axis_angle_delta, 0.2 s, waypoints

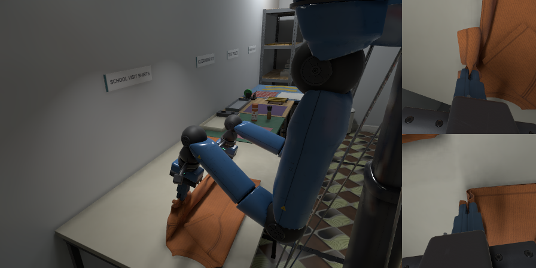R 455 -211 57, 27 1 -96, -96 0 -27, 3. L 452 132 128, 26 -1 -97, -97 2 -26, 4. Base. Camera 79 704 619, 42 -83 -37, -90 -44 -3

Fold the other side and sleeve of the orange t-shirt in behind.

right position: -0.2 0.0 0.0; rotation: -0.35 -0.94 0.00 0.4; gripper: 0.5
left position: -0.5 0.0 0.0; rotation: -0.01 -0.58 0.81 0.9; gripper: 0.0
base: 0.0 0.0 0.0
